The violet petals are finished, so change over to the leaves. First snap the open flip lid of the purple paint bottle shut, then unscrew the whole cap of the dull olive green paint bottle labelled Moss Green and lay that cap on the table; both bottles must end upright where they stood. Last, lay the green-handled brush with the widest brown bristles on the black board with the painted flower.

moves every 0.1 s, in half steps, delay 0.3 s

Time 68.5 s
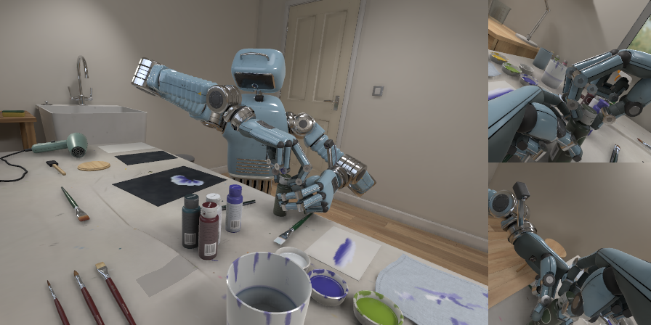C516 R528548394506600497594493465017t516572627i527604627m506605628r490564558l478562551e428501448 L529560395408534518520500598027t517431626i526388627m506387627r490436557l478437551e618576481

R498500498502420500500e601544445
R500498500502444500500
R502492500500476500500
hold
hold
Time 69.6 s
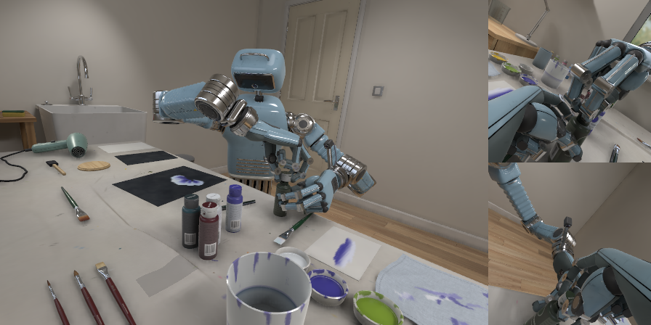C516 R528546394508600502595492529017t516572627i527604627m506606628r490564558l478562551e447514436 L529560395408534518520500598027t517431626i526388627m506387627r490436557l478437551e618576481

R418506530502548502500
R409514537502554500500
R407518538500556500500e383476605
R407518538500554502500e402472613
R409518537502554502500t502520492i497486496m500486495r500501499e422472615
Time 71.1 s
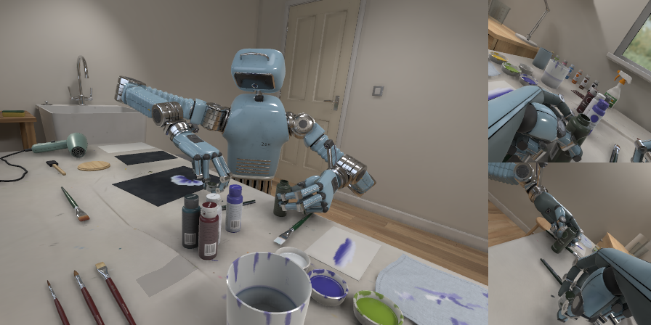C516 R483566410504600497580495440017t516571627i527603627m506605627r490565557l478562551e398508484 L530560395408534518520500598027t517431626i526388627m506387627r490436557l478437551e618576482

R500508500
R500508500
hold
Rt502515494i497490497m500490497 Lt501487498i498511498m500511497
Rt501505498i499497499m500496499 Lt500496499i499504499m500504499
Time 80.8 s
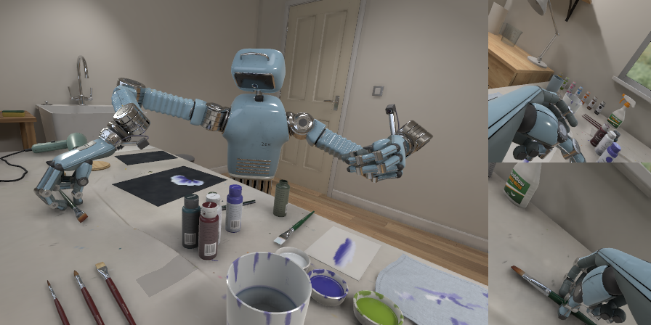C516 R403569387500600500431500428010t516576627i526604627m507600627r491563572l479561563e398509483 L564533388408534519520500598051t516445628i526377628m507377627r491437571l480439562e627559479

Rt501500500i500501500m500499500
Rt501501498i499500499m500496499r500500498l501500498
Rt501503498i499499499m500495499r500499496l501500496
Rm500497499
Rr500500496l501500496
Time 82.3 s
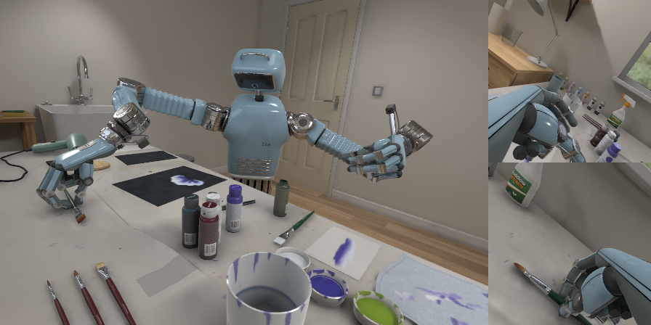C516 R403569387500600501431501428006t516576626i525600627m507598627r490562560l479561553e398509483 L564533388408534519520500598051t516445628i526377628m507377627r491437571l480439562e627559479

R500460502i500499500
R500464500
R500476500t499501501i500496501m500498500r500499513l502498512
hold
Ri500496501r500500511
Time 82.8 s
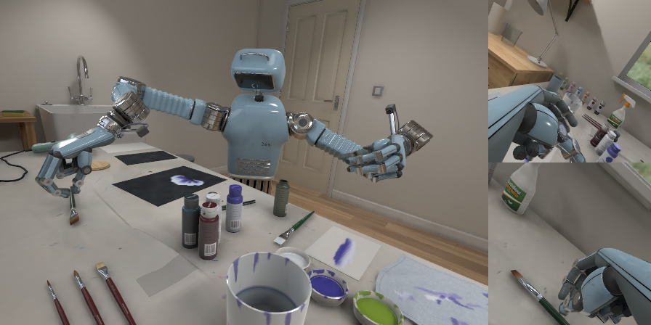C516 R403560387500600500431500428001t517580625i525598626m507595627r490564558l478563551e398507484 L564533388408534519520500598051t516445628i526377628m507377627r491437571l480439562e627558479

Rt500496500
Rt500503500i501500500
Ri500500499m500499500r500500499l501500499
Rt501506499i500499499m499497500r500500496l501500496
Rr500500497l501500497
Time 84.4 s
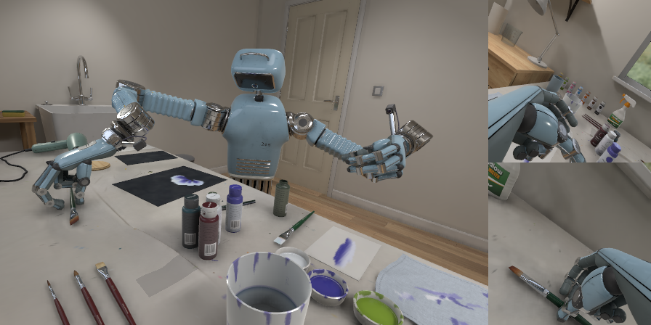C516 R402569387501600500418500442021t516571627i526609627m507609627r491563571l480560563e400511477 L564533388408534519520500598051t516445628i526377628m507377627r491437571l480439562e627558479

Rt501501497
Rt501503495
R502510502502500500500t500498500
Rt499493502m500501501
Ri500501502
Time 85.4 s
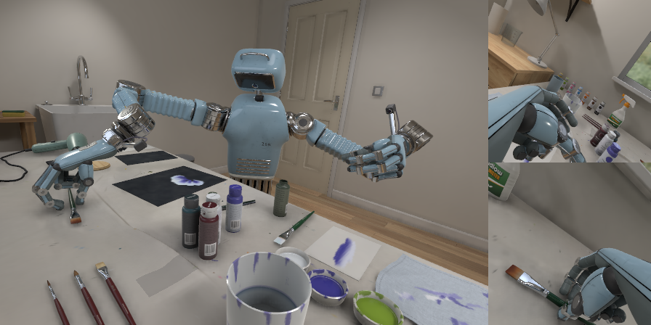C516 R402569386500600499418500442022t516571626i526609627m507610628r491563572l480560563e400511477 L564533388408534518520500598051t516445628i526377628m507377627r491437571l480439562e627559480

Rt500509501i500495500m500495500
Rt500509500m500495500
Rt500509498i500495500m500495500
Rt500498500i500495501m500495500
Rt500502499i500495500m500495500
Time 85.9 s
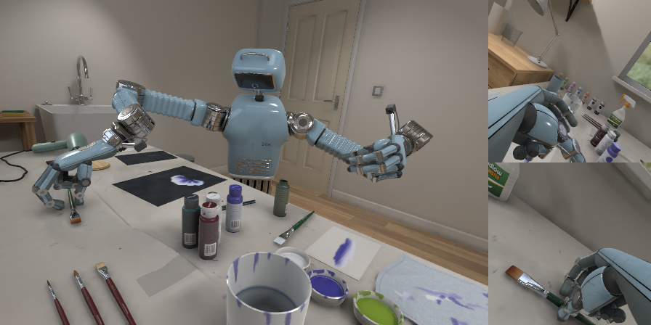C516 R402569386500600499418500442015t516575627i526607627m507606627r491563572l480560563e400511477 L564533388408534518520500598051t516445628i526377628m507377627r491437571l480439562e627559480

Ri500495500m500495500
Rt500494502i500497500m500495500
Rt500495501i499499499m500500499l500500499
Rt500498500i499499499m500500499r500500496l501500497
Rl501500496
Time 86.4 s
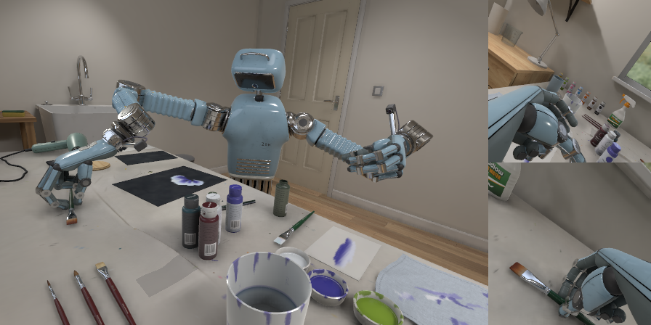C516 R403569386501600500418500442006t516577627i526600627m507600628r491563572l480560563e400511477 L564533388408534518520500598051t516445628i526377628m507377627r491437571l480439562e627559480

Rt500502498i500496500m500495499r500500496
Rr499500496l501500496
Rm500496500r499500496
Rr499500496l501500497
Rt500503499r500500496l500500497
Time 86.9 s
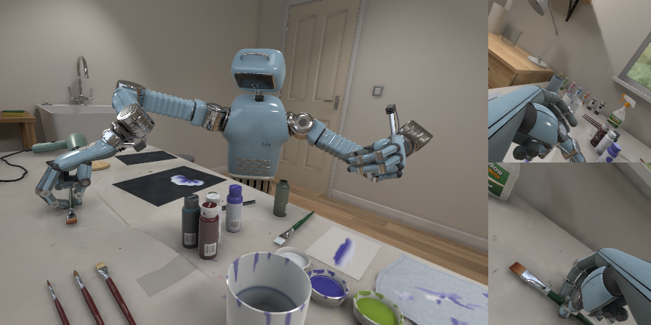C516 R402569386501600500418500442006t516576626i526598627m507598627r491563567l480561559e400511477 L564533388408534519520500598051t516445628i526377628m507377627r491437571l480439562e627559479

Rr500500496l500500497
hold
R500506502r499501497l500501497
R500500502
R500494502
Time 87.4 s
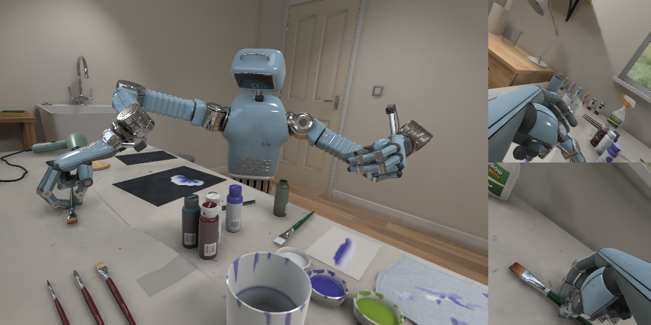C516 R402569386500600500418500442006t516575626i526597627m507597627r491562561l479561554e400511477 L564533388408534518520500598051t516445628i526377628m507377627r491437571l480439562e627559480

R500486502r500502499l500501499
R500474502e501486506
R500466502t500503500i500497500m500498499r500502499
R500464500
R500468500t500497502i500500501m500499501r500500502l502499502
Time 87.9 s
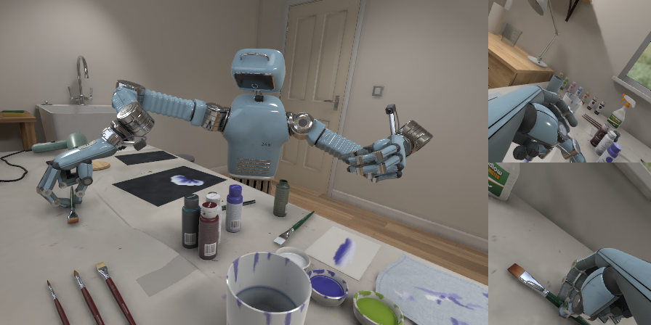C516 R402567387500600500418501442002t516577625i525596627m507596627r490563559l478562551e400509477 L564533388408534519520500598051t516445628i526377628m507377627r491437571l480439562e627558479

R500478500t500501501i500499501m500499501r500499514l502498512
R500490500t500501501
Rt500498500i500499500
Rt500501500
Rt500503499m500499500
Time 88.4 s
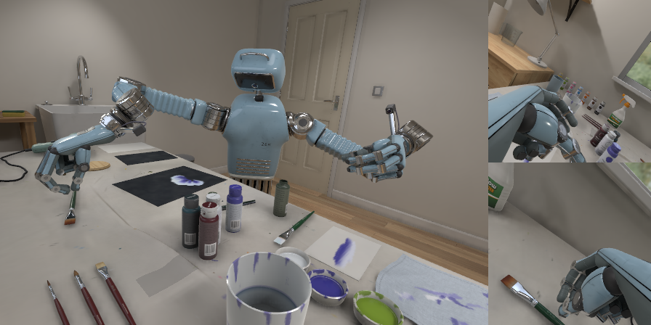C516 R402559387500600500418500442000t516577627i525594628m507594627r491563566l479560558e400508478 L564533388408534519520500598051t516445628i526377628m507377627r491437571l480439562e627558479

R499510504500504500500t500503500i500502500m500502500
R499524506500510500500t500496501i501508500m500508500
R499530506500510500500t500491502i500514500m500514500
R499528504500508500500i500513500m500513500
R499524504
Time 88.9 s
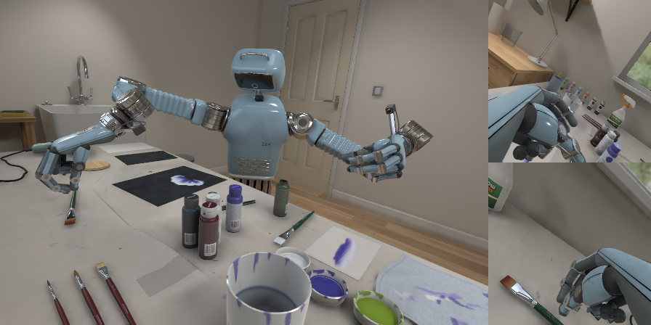C516 R402561387500600500417500444000t516580626i525594628m507594627r491564572l479561563e401508477 L564533388408534519520500598051t516445628i526377628m507377627r491437571l480439562e627558479

R500522502500502500500
R500518500t500499500
R500516500t500499500
R500510500
Rt500501499
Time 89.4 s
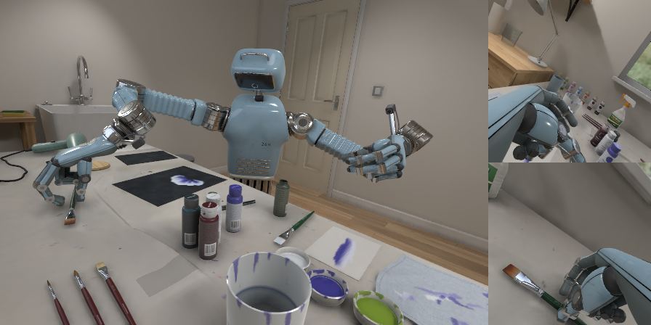C516 R402568388500600500414501449021t516571628i526609628m507609627r491564572l479561563e401510475 L564533388408534519520500598051t516445628i526377628m507377627r491437571l480439562e627558480

R500508502t500500499
Rt500498499
Rt500499501i500498500m500497500
Rt500504499i500495500m500495500
Rm500495500
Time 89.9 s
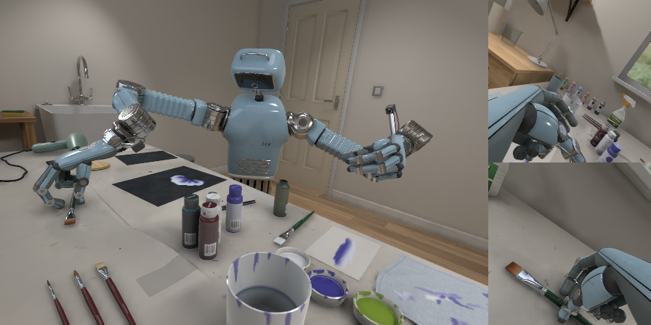C516 R402569388500600500414500449021t516571627i526608627m507609627r491564572l479561563e401511475 L564533388408534519520500598051t516445628i526377628m507377627r491437571l480439562e627558479

Ri500495501m500495500
Ri500495500m500495500
Rm500495500
Ri500495500m500495500
Rt500505499i500495500m500495500
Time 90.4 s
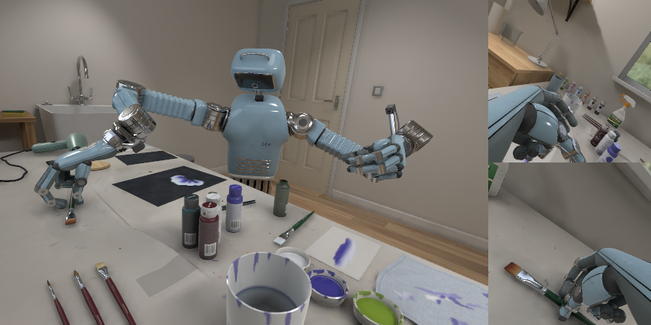C516 R402569388500600500414500449013t516574626i526604627m507603627r491564572l479561563e401511475 L564533388408534519520500598051t516445628i526377628m507377627r491437571l480439562e627559479

Rt500504500i500495500m500495500
Rt501501500i499500500m500499500
Rt501503499i499499500m499499499r500500497l501500497
R500508502t501503498r500499496l501500496
hold
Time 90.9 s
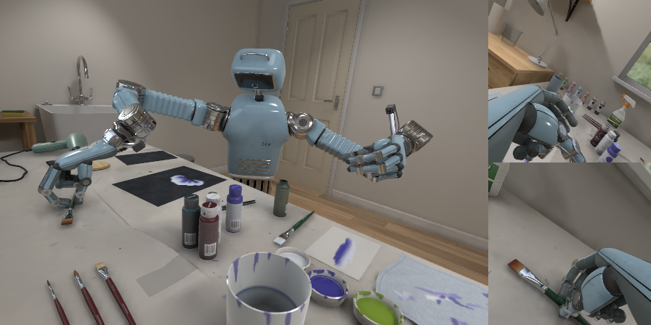C516 R402569388501600500414501449005t516576627i526598627m507597628r491564572l479561563e401511475 L564533388408534518520500598051t516445628i526377628m507377627r491437571l480439562e627559480

Rm500498499r500500496l501500496
Rr500500496
Rr500500496l501500497
Rr499500496l501500497
hold
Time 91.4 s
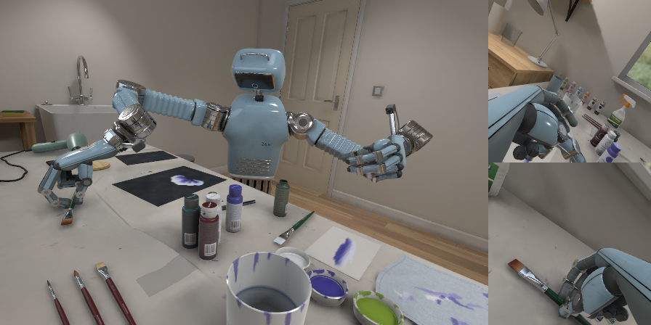C516 R402569388501600500414500449006t516576626i526599627m507598627r491563567l479561558e401511475 L564533388408534519520500598051t516445628i526377628m507377627r491437571l480439562e627558479

Rr499501497l500501497
hold
R498506498502488500500
R495506493502474500500r500501498
R494506489500464500500
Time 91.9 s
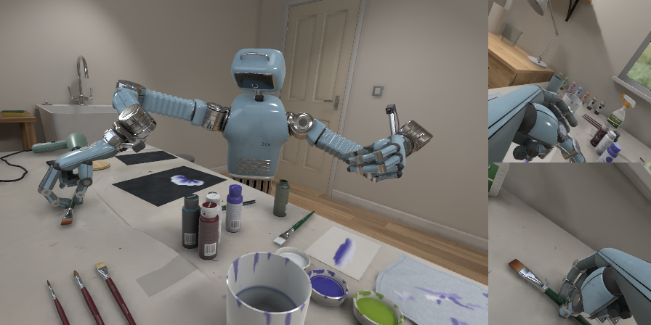C516 R402569388501600500414500449006t516576626i526599627m507598627r490563561l479562553e401511475 L564533388408534519520500598051t516445628i526377628m507377627r491437571l480439562e627558479

R494506489500460500500
R496506489500458500500
R494506489500458500500
R494506489500458500500
R494506489500458500500
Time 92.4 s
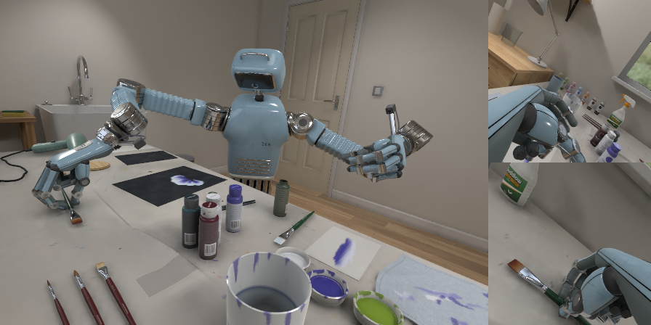C516 R401569385500600501435501424006t516575626i525598627m507597627r491564560l479562553e398509484 L564533388408534519520500598051t516445628i526377628m507377627r491437571l480439562e627559480

R494508489498458500500
R494508491498458500500
R492508490500460500500
R492508488500460500500
R492508488500458502500
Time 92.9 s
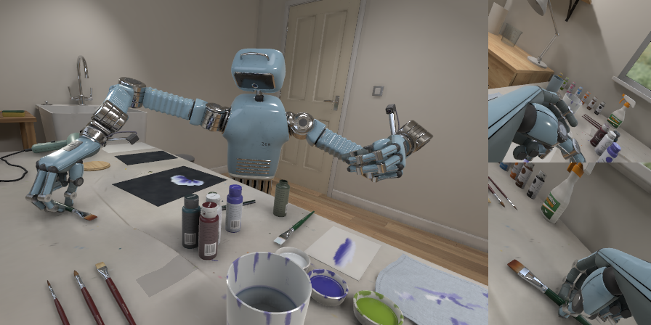C516 R401569382500600501470501405006t516575626i525598627m507597627r491564560l479562553e396508491 L564533388408534519520500598051t516445628i526377628m507377627r491437571l480439562e627558480

R490508488500458502500
R490508488500460500500
R490506488498460500500t499503499m500499500
R494506489498460500500e508510471
R502506490500460502500e509514467
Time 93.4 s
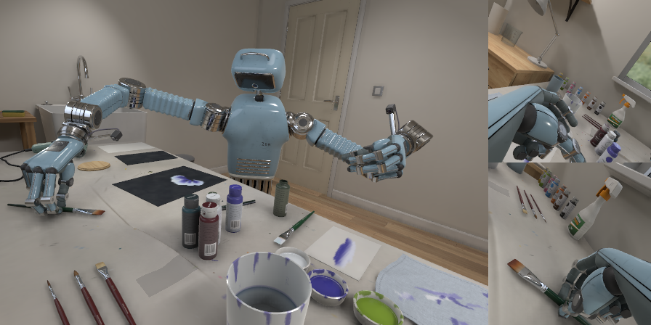C516 R399569379500600501508501400006t516575626i525598627m507597627r491564560l479562553e396510489 L564533388408534518520500598051t516445628i526377628m507377627r491437571l480439562e627558480

R515506497498472502500
R527506507498486500500
R538506514
R540506514
R540506514 L500500500
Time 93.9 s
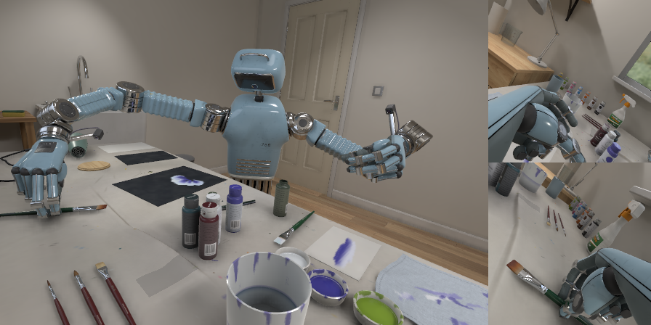C516 R401569378500600500535500406006t515576626i525598627m507598627r491564560l479562553e397512484 L564533388408534519520500598051t516445628i526377628m507377627r491437571l480439562e627559479

R540506516
R536506515
R534506515
R526506511
hold
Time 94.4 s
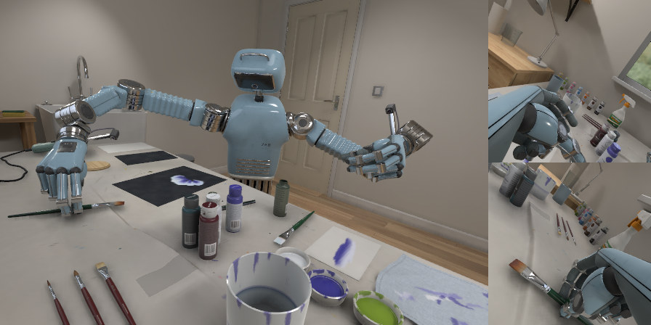C516 R411569381499600499536500407007t514575626i525599627m507599627r491564560l479562553e396510488 L564533388408534519520500598051t516445628i526377628m507377627r491437571l480439562e627559479

hold
hold
hold
L500500500
hold
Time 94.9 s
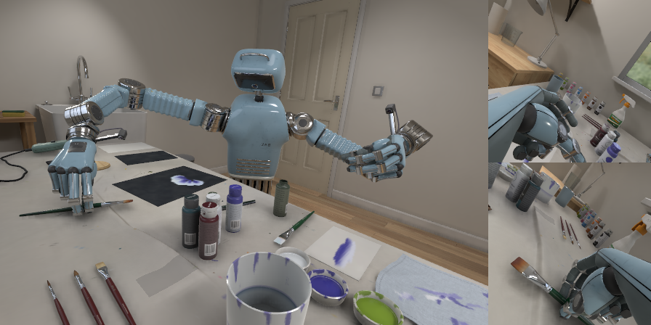C516 R414569382499600499536500407007t514575626i525599627m507599627r491564560l479562553e396509490 L564533388408534518520500598051t516445628i526377628m507377627r491437571l480439562e627559479

hold
R504496501
R504484501
R502470500
R500462502500500500500
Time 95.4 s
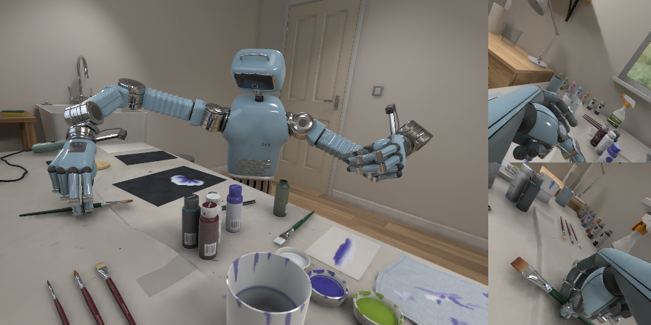C516 R414569382500600500536500407007t515575626i526599628m507599627r491564560l479562553e396509490 L564533388408534519520500598051t516445628i526377628m507377627r491437571l480439562e627559479

R498464502
R500466500
R500478500
hold
R500500500
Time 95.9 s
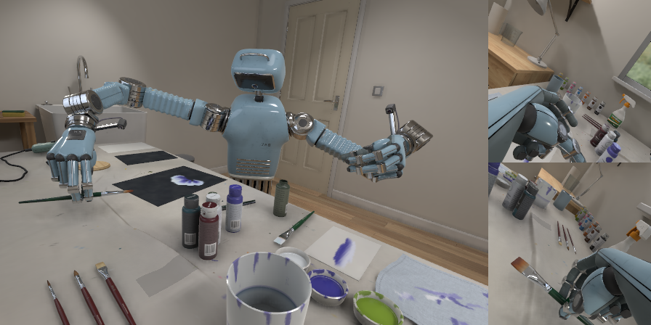C516 R414560382500600500536500407007t515575626i526599628m507598627r491564560l479562553e396508490 L564533388408534519520500598051t516445628i526377628m507377627r491437571l480439562e627559479

Rt502503500i500498499
R503500505
R509500524500494500500
R517498548500486500500
R525496568500482500500
R532498582500478500500
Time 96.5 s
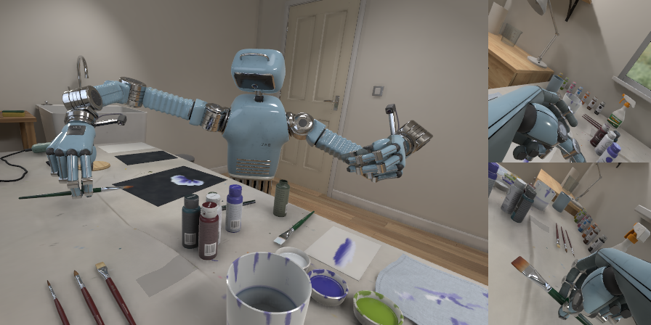C516 R415559383500600500536500407007t516575627i526599627m507598627r491564560l479562553e395507492 L564533388408534519520500598051t516445628i526377628m507377627r491437571l480439562e627559479

R534498586500476498500
R534498586502476498500
R534498586502478498500e502492562
R533498588502476498500e501500564
R533498588500476498500e506498562
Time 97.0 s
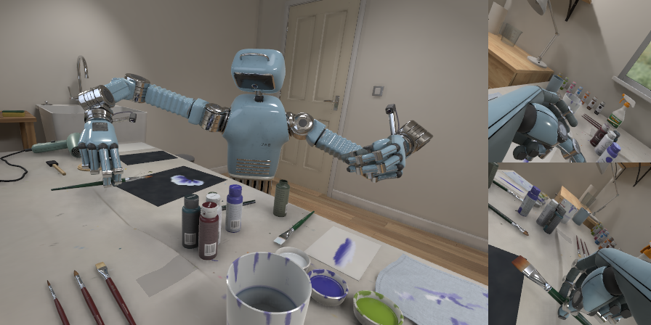C516 R422559404499600499553500415007t516575627i526599627m507598627r491564560l479562553e395503509 L564533388408534519520500598051t516445628i526377628m507377627r491437571l480439562e627559479

R536500587500476500500e509500559
R536498587502476500500e511502557
R534498586502476498500
R532500584502478498500
R530504575502478498500
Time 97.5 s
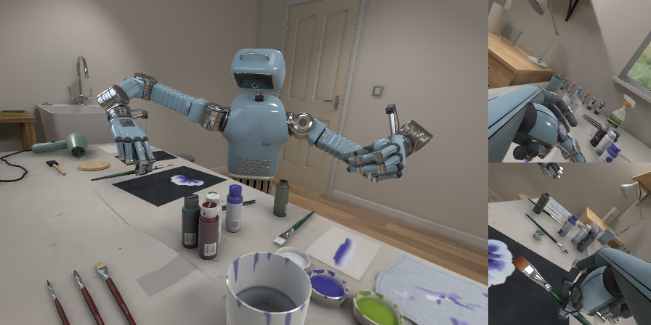C516 R431558427499600499570500429007t516575627i526599627m507598627r491564560l479562553e396503527 L564533388408534519520500598051t516445628i526377628m507377627r491437571l480439562e627559479

R521518557502482498500
R515532538502490498500
R506536520
R503534507500498500500
R500528502
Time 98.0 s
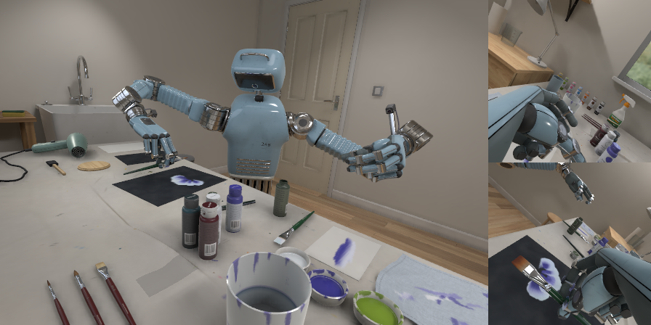C516 R439561447500600500582500442007t516575627i526599627m507598627r491564560l479562553e400504538 L564533388408534519520500598051t516445628i526377628m507377627r491437571l480439562e627559479

R500518500
hold
hold
hold
Rt500502499i500499499m500499500
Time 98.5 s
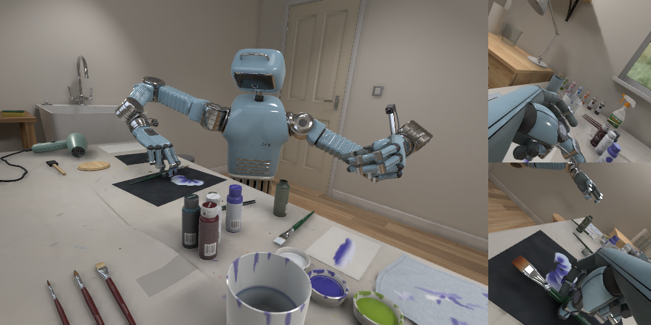C516 R439569448500600500583500444007t516575627i526599627m507598627r491564560l479562553e399505537 L564533388408534519520500598051t516445628i526377628m507377627r491437571l480439562e627559479

R500500500t501500500i500499500m500499500
Rt500496500i500502500m500502500
Rt500495500i500504500m500505500
Rt500493502i500512500m500513500r500500502l500500502
Rt500489499i500512500m500513500l500501504
Rt501494498m500508500r500499508l500501504
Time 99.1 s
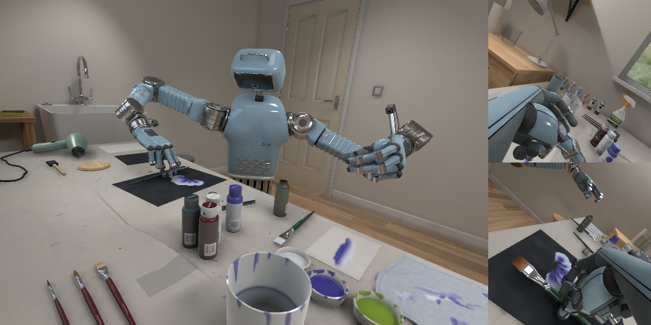C516 R439569448500600500583500444010t516573627i526600627m507599628r491564560l479562553e399505537 L564533388408534519520500598051t516445628i526377628m507377627r491437571l480439562e627559479

Rt501499497l501499506
Rt501502499r500500504
Rt500502501r500500503l501500502
Rt499500502i499500500r500500503l501500502
Rt499500499
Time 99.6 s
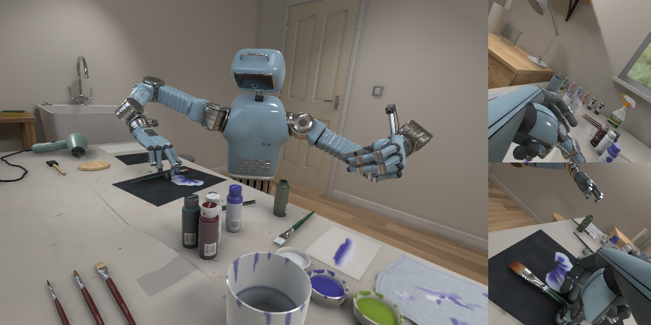C516 R439569448500600500583500444030t517566625i526612627m507612628r491562567l479562559e399505537 L564533388408534519520500598051t516445628i526377628m507377627r491437571l480439562e627559479

Rt500504497r499501502
Rt500500499l501499501
R500492500
R500476500i501500500r500500501
R498462500
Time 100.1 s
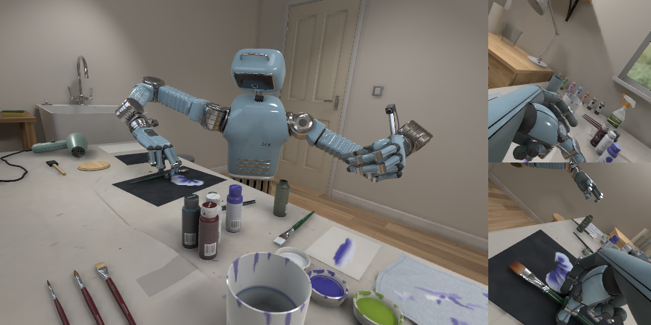C516 R439569448500600500583500444028t516567626i525613627m507612628r491563571l479561562e399505537 L564533388408534519520500598051t516445628i526377628m507377627r491437571l480439562e627559479

R494456499
R482450488
R466442477
R453438470
R447438467
